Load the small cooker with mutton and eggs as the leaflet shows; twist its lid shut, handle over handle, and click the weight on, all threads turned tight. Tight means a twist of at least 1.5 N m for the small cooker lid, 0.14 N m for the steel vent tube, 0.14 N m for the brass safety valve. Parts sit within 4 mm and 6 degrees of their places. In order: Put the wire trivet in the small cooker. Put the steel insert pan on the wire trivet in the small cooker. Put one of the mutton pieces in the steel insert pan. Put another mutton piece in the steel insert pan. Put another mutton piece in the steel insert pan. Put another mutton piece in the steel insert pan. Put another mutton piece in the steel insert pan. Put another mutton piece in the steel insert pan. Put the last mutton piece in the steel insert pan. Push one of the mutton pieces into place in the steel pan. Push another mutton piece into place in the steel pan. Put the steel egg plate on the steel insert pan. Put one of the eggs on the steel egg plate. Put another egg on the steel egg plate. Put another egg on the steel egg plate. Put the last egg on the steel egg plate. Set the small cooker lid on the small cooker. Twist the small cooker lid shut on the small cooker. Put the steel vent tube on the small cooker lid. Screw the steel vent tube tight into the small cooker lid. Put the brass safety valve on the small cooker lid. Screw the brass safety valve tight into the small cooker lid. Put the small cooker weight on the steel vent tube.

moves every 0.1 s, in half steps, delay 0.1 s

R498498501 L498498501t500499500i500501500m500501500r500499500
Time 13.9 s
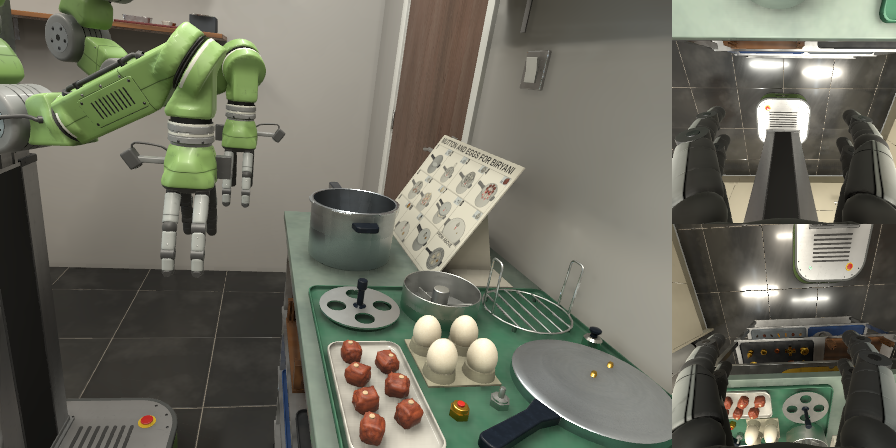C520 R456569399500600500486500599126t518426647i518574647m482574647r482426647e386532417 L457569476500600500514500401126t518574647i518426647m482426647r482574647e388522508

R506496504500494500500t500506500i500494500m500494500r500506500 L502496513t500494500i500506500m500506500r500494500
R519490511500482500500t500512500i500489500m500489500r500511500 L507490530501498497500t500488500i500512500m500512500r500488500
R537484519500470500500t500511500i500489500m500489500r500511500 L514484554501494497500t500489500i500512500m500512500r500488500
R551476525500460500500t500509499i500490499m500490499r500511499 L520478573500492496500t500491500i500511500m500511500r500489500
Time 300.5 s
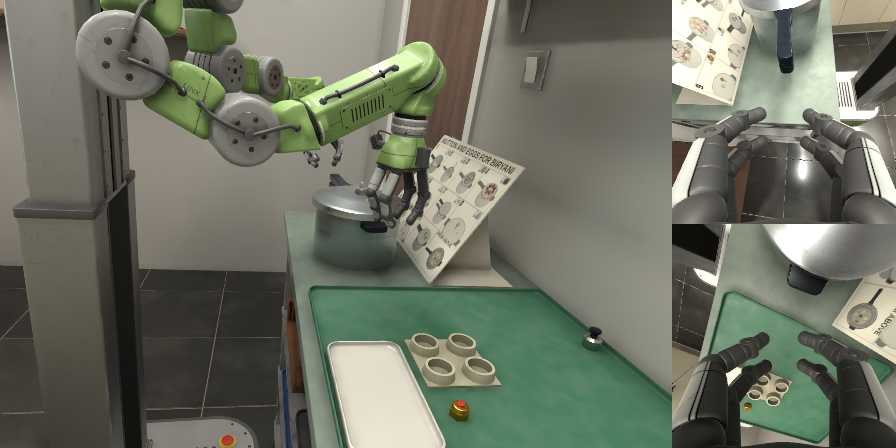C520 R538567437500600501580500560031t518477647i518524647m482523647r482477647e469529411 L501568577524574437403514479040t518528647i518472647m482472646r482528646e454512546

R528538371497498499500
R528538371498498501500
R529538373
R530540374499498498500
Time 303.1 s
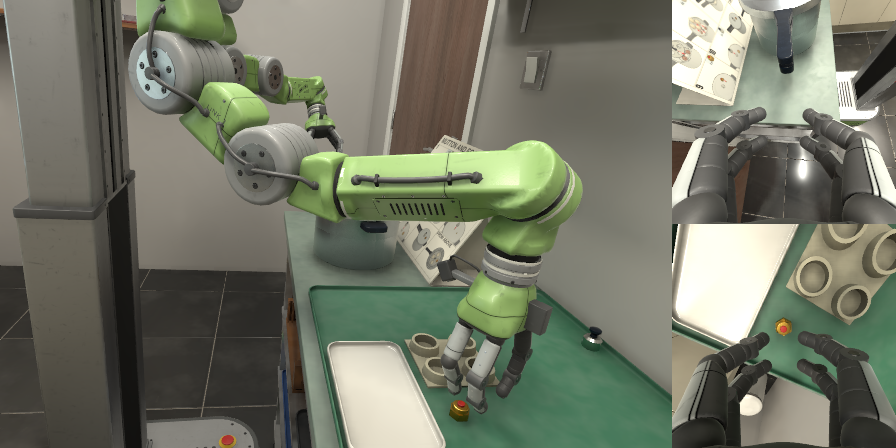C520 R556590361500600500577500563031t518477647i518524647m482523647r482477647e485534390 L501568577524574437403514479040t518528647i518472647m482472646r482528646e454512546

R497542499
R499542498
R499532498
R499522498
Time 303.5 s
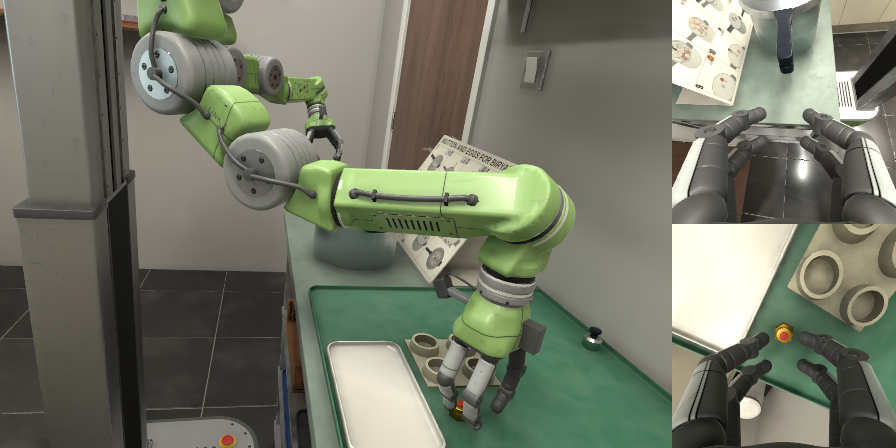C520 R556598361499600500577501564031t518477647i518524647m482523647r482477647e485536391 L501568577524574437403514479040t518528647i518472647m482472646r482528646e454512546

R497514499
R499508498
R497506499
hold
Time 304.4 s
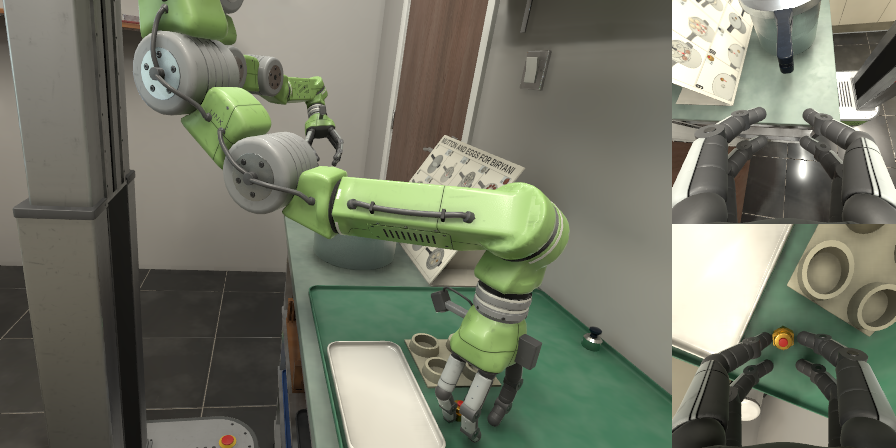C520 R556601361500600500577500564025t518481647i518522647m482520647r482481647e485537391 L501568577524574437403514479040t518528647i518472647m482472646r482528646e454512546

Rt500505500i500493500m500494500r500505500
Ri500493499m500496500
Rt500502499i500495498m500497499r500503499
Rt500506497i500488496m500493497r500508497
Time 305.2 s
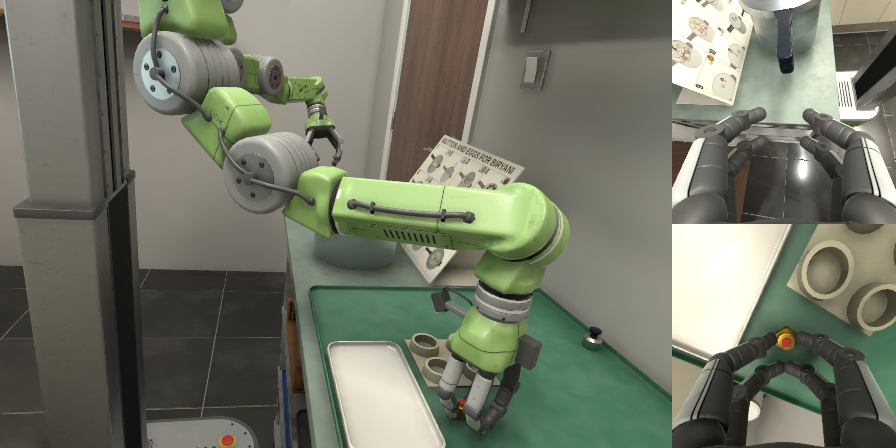C520 R556601361500600500577500564019t518486646i518520647m482506643r482494643e485537391 L501568577524574437403514479040t518528647i518472647m482472646r482528646e454512546

Rt500509496i500484494m500496498r500504498
R497498499t500508497i500485495m500497499r500503499
R496478506i500486495m500498499
R495456516i500485495m500497498
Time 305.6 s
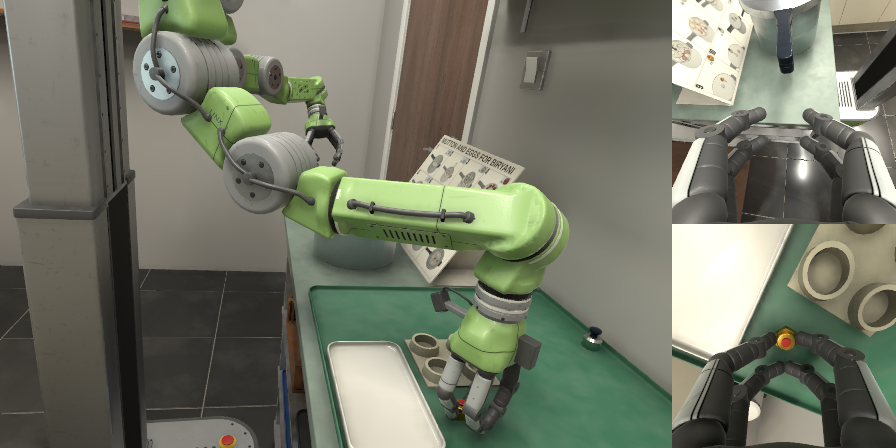C520 R556600361500600500577500564019t518485647i518520647m482507643r482494644e484537391 L501568577524574437403514479040t518528647i518472647m482472646r482528646e454512546

R487444545499502498500
R481446577
R474452603500504500500
R472456616501506502500
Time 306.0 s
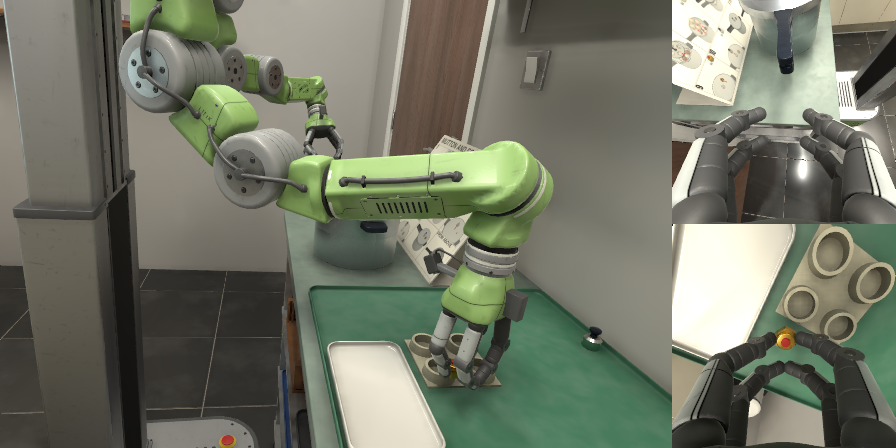C520 R553589375501600499578500563019t518485647i518520647m482507643r482494644e478537397 L501568577524574437403514479040t518528647i518472647m482472646r482528646e454512546

R471462618503506501500
R471462618503506501500
R471462618503506501500
R471462618501506502500
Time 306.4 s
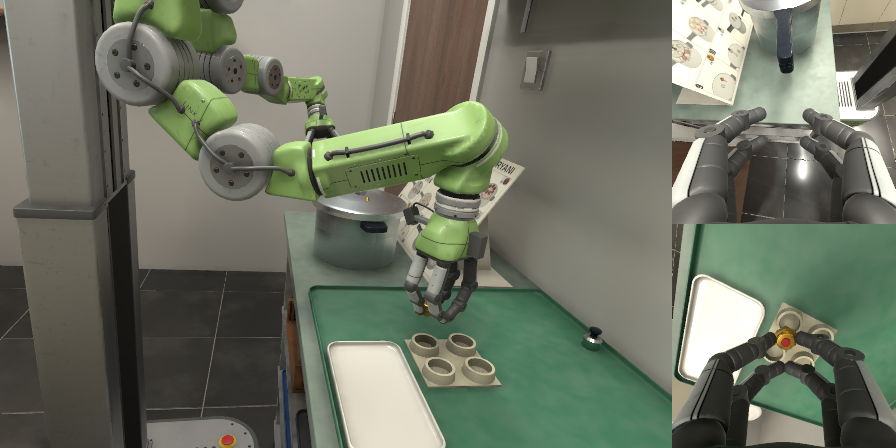C520 R547582399501600499581500559019t518485647i518520647m482507643r482494644e471537403 L501568577524574437403514479040t518528647i518472647m482472646r482528646e454512547

R471462618501506502500
R471460618
R471460618503504501500
R471460618503506501500
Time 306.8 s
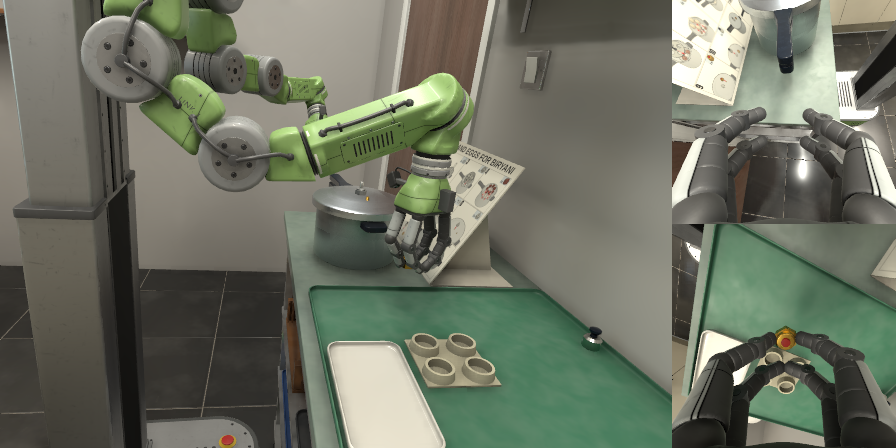C520 R541574424501600499582500557019t518485647i518520647m482507643r482494644e469535408 L501568577524574437403514479040t518528647i518472647m482472646r482528646e454512546

R469462619503506501500
R469462619503506501500
R471462618503506501500
R472460616
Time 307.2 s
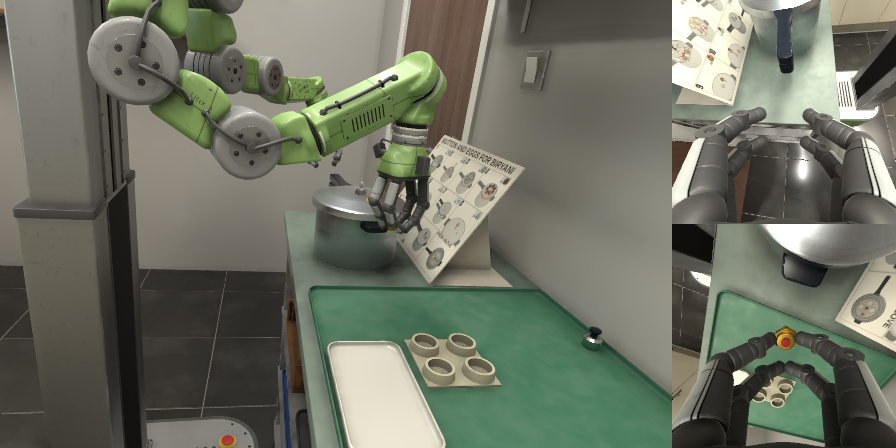C520 R536566448500600499585500553019t518485647i518520647m482507643r482494644e472531415 L501568577524574437403514479040t518528647i518472647m482472646r482528646e454512546

R472466607503504501500
R475472596503504501500i500486495m500497499
R480482575503504501500
R486488552
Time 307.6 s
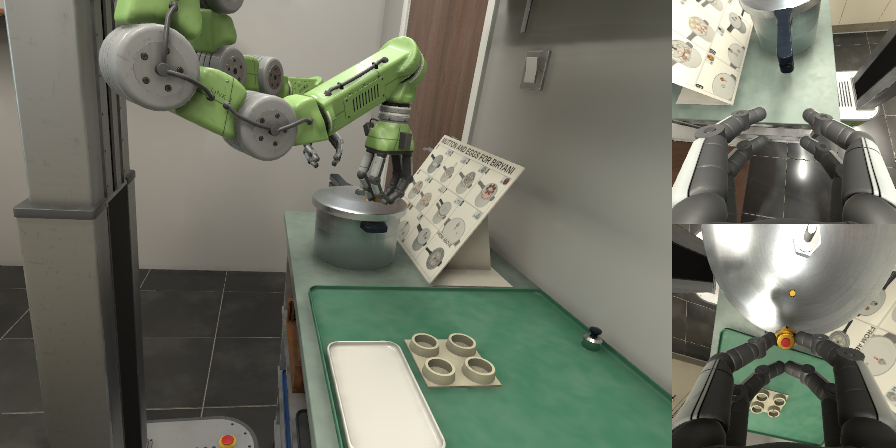C520 R531561468500600500586500551019t518485647i518520647m482507643r482494644e475526423 L501568577524574437403514479040t518528647i518472647m482472646r482528646e454512546

R490494525500502500500
R495498507
hold
hold
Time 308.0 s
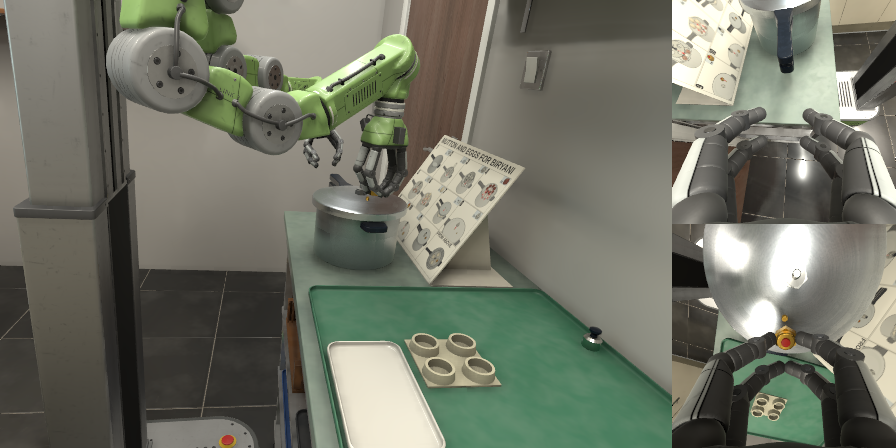C520 R530560472500600499587501550019t518485647i518520647m482507643r482494643e476525425 L501568577524574437403514479040t518528647i518472647m482472646r482528646e454512546

R499498498502500499500i500487496m500497499r500502499
R499498498
R496500502
R489502510
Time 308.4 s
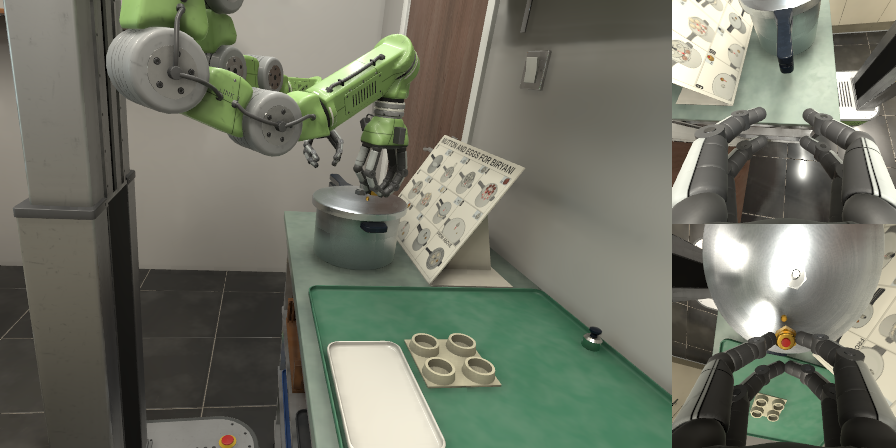C520 R530560472500600500587500550019t518485647i518520647m482507643r482494644e476526425 L501568577524574437403514479040t518528647i518472647m482472646r482528646e454512546

R486506516
R486508516e497502508
R490510512e498502505
R496510505e499502503
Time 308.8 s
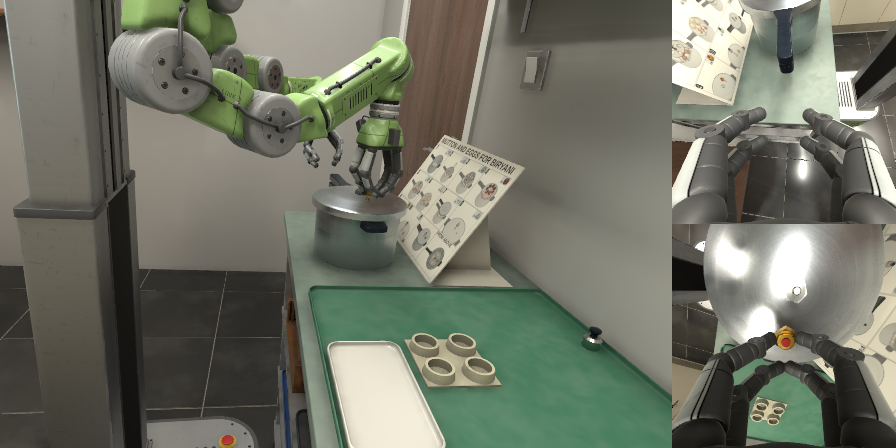C520 R528562476500600500587500550019t518485647i518520647m482507643r482494644e475526426 L501568577524574437403514479040t518528647i518472647m482472646r482528646e454512546

R497510499e500502500
R498508496e499500498
R498506496e499500498
Re500502500
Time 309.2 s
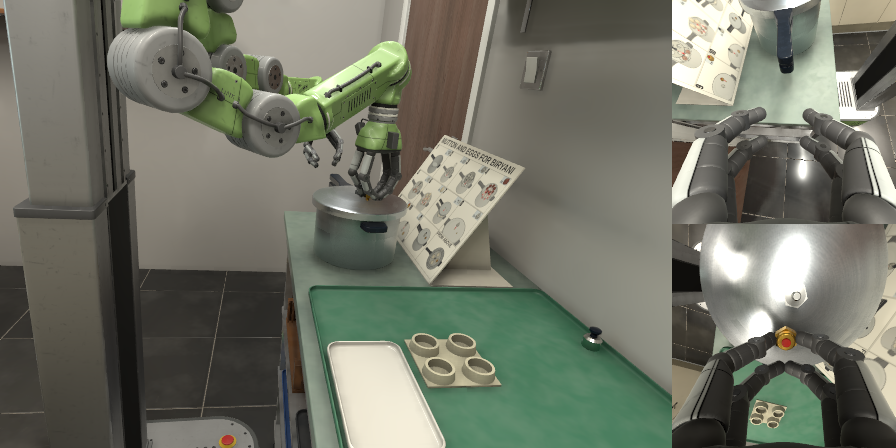C520 R528563476500600500587500550018t518486646i518520647m482507643r482494644e475526426 L501568577524574437403514479040t518528647i518472647m482472646r482528646e454512546

hold
R498506496500500500500t500509496i500486495r500503498
Rm500496498
Ri500485495r500504498
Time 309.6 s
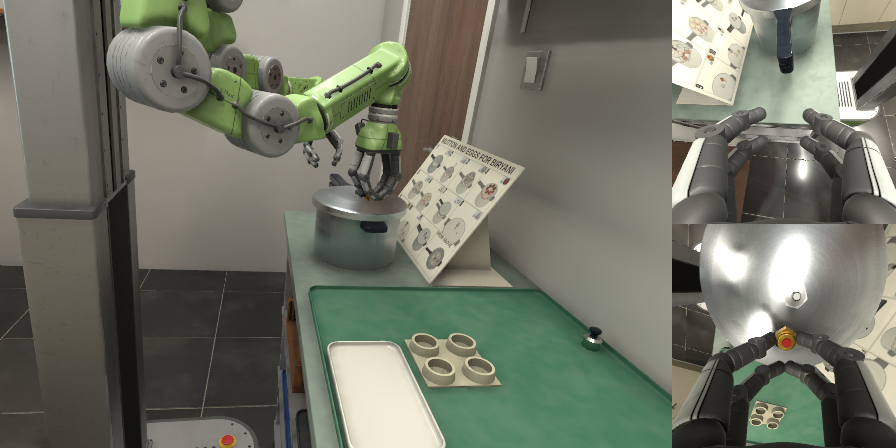C520 R528563476500600501587499550018t518486646i518520647m482507643r482494643e475527426 L501568577524574437403514479040t518528647i518472647m482472646r482528646e454512546

Rt500510496i500482494m500494497r500506497
R498502496t500511496m500493497r500507497
R498500496
R497498495
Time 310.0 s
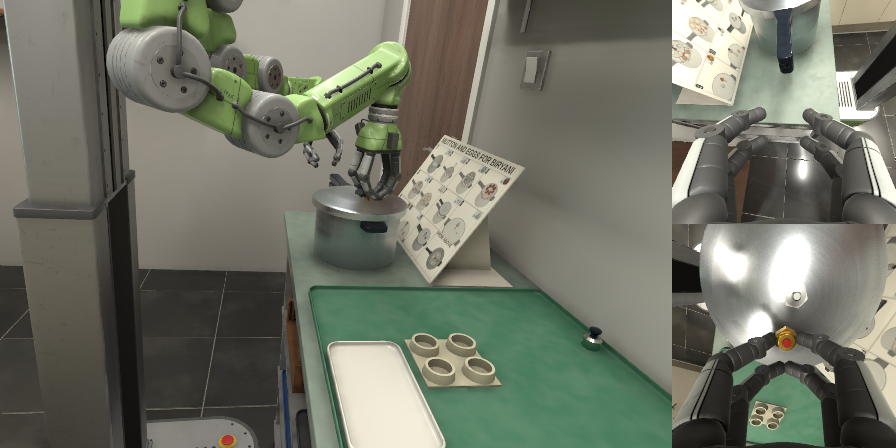C520 R528563476500600501587500550018t518486646i518520647m482506643r482494643e475526426 L501568577524574437403514479040t518528647i518472647m482472646r482528646e454512546

R497496495
R497496495
hold
hold
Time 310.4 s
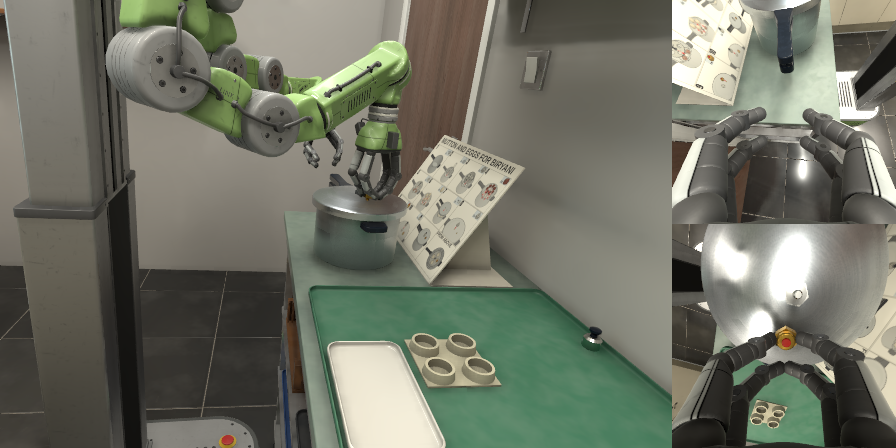C520 R528563475500600500587500550018t518486646i518520647m482506643r482494643e474526425 L501568577524574437403514479040t518528647i518472647m482472646r482528646e454512546

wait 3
R496498497
hold
hold
R498498496
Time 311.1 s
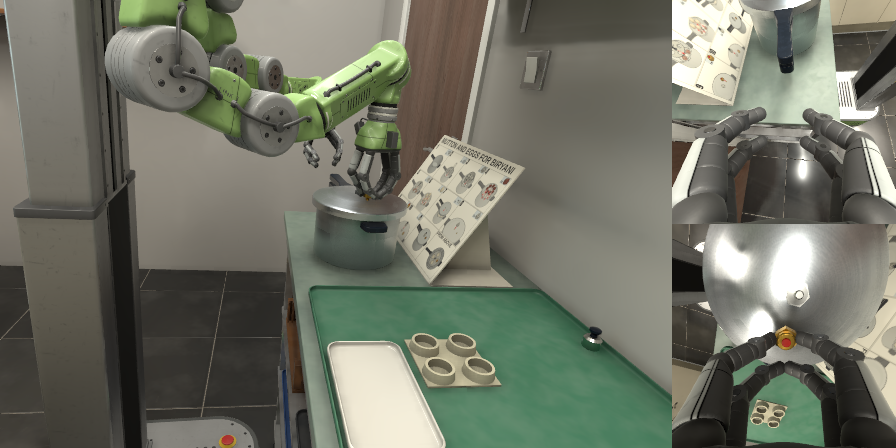C520 R528563475500600500587500550018t518486646i518520647m482506643r482494643e474526425 L501568577524574437403514479040t518528647i518472647m482472646r482528646e454512546

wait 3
R499500498
hold
R499502498
R499504498
R499504498
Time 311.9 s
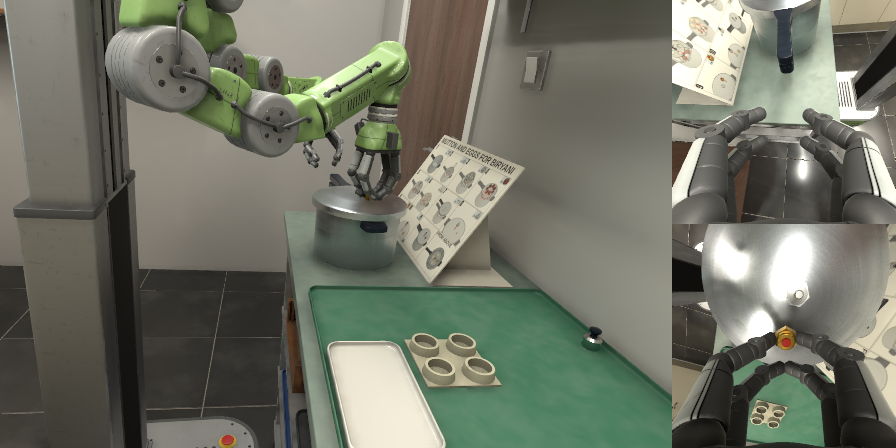C520 R528564475500600500587500550018t518486646i518520647m482506643r482494643e474526425 L501568577524574437403514479040t518528647i518472647m482472646r482528646e454512546

R498504496
hold
R500500496
hold
hold
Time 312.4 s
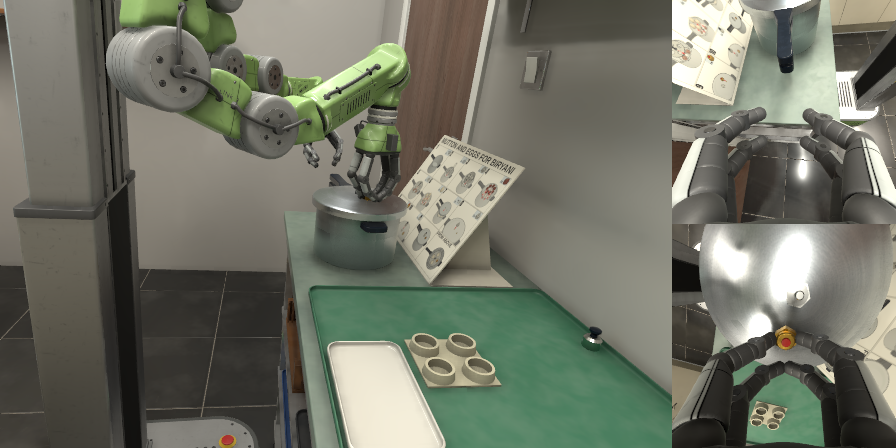C520 R528564475500600500587500550018t518486646i518520647m482506643r482494643e474527425 L501568577524574437403514479040t518528647i518472647m482472646r482528646e454512546

R494500496500538500500t500510496i500484495m500495498r500505498e498498501
R489500497500572500500t500507497i500488496m500497499r500503499
R491498496500560500500t500503499i500496499m500499500r500501500
R499496498t500500499i500501500m500501500r500499500
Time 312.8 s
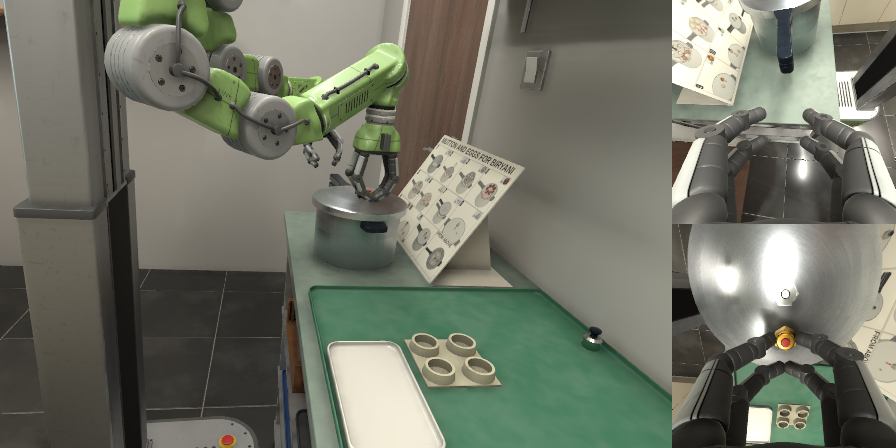C520 R526564475500600500598500519019t518485647i518520647m482507643r482494643e474528425 L501568577524574437403514479040t518528647i518472647m482472646r482528646e454512546

R502494499500504500500t500499500i500502500
R502492499500492500500t500499500i500502500m500502500r500498500
R506494499500454500500t500500499i500503500m500502500r500498500
R511496503500410500500t500497499i500505500m500507501r500493501
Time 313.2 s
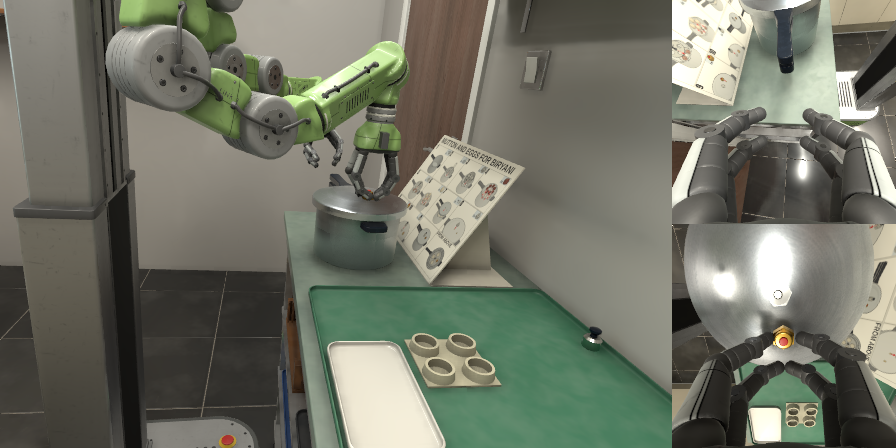C520 R527563475500600500596500529024t518482647i518522647m482509643r482492643e474526425 L501568577524574437403514479040t518528647i518472647m482472646r482528646e454512546

R513496507500386500500t500496500i500502500m500509502r500490502
R512498510500382500500i500499500m500510502r500490502
R508500512500382500500m500507502r500492502
R505500513500382500500m500505502
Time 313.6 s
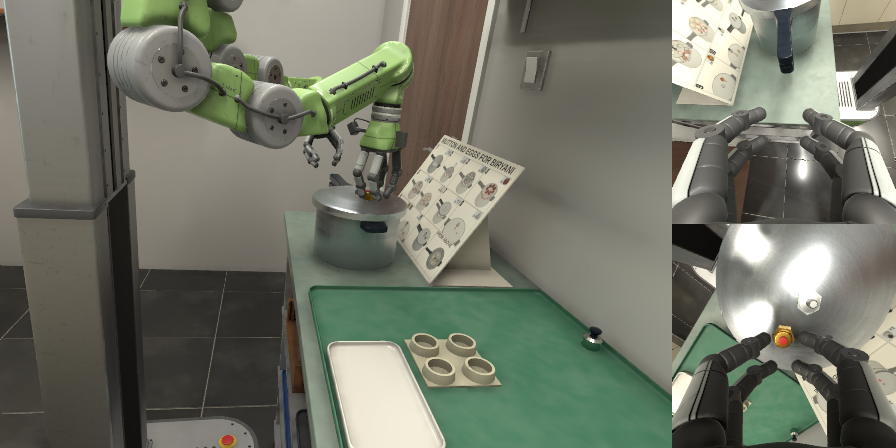C520 R530563478500600500545500589029t518478647i518523647m482519645r482482646e476522427 L501568577524574437403514479040t518528647i518472647m482472646r482528646e454512546

R501498515502380499500m500503501r500497501
R498498514502382499500
R494500514500382500500
R493502513500388500500t500503500i500497500m500497500r500502500
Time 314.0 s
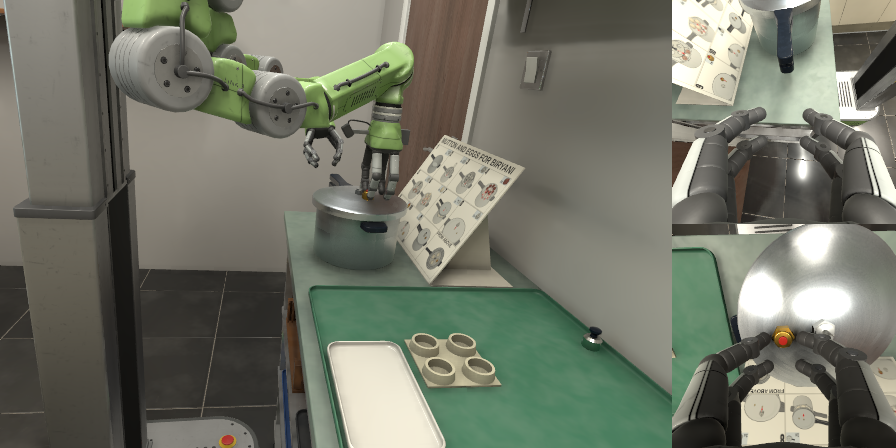C520 R530563481500600500464500593028t518478647i518522647m482521647r482479646e477518428 L501568577524574437403514479040t518528647i518472647m482472646r482528646e454512546

R493504508500426500500t500505500i500495500m500495500r500505500
R496504500t500505500i500494500
R496502497t500505500i500495500m500495500r500505500
R498502496502508499500t500504499i500495498m500496499r500503499
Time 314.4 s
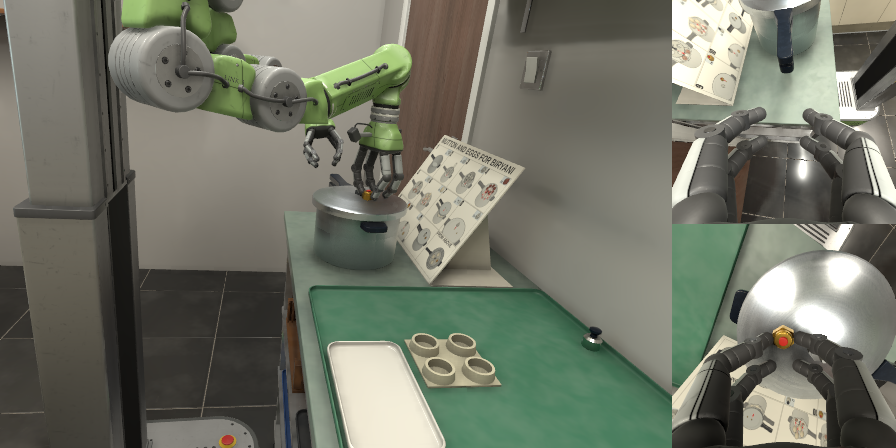C520 R530564483500600500436500577021t518482647i518518647m482517647r482484646e476517429 L501568577524574437403514479040t518528647i518472647m482472646r482528646e454512546

R502502490502546499500t500508496i500488495m500490496r500509496
R503502485500590500500t500513494i500482492m500485493r500515493
R503500480500616500500
R501500479500620500500t500513495i500481492m500491496r500509496
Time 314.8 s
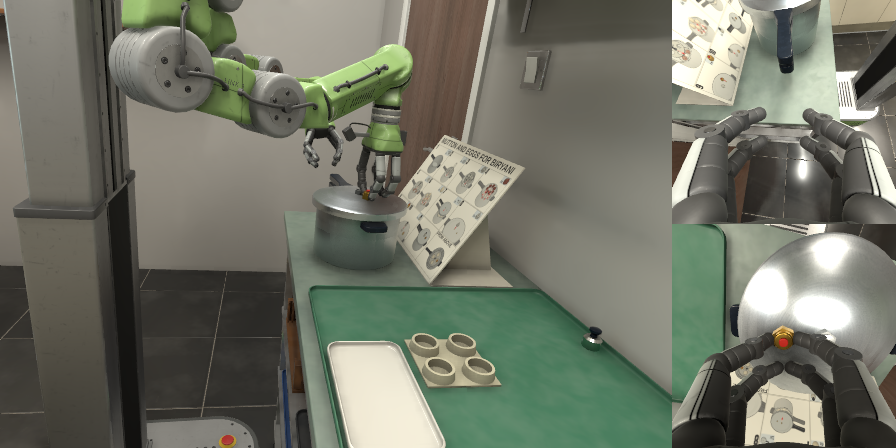C520 R530564480500600500482500598018t518483646i518517646m482506642r482494642e476520428 L501568577524574437403514479040t518528647i518472647m482472646r482528646e454512546

R496500479500618500500i500481493r500507498
R493500481500618500500
R489500483500620500500
R487500484500620500500
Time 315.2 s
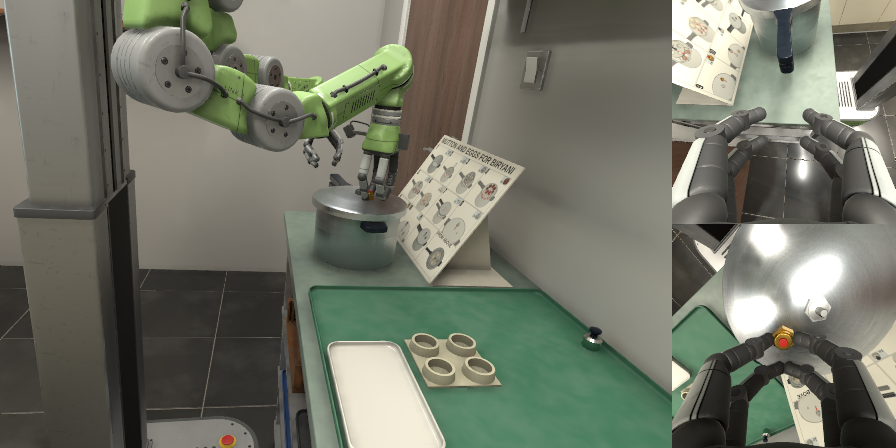C520 R530564477500600500561500579018t518483646i518517646m482506642r482494643e476525427 L501568577524574437403514479040t518528647i518472647m482472646r482528646e454512546

R485500488500618500500
R484500490500610500500t501510497i500486495m500495498r500505498
R487498493500572500500t500503499i500495498m500498499r500502499
R494496496500530500500t500499500i500501500m500501500r500499500
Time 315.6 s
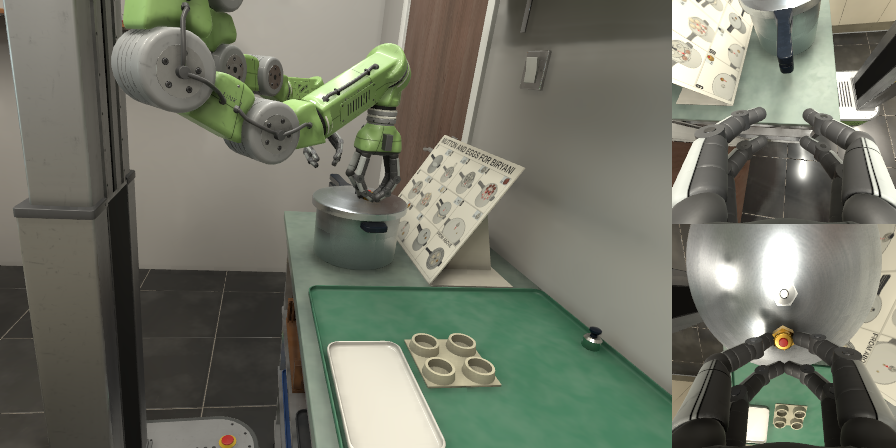C520 R527564475500600500598500520019t518482647i518517646m482506643r482494643e475530426 L501568577524574437403514479040t518528647i518472647m482472646r482528646e454512546

R497494499t500499500i500501500m500501500
R499494498500492500500t500498500i500501500m500502500r500498500
R504494500500452500500t500498500i500502500m500502500r500497500
R511494503500410500500t500497500i500503500m500503500r500497500
